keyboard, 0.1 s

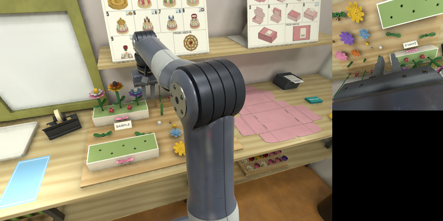R -74 391 540, -3 100 9, -95 0 -32, 22. Base. Head -14 41. Camera 634, 0 66 75, 100 0 0

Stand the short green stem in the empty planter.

> d1 f3 w5 i1 q1
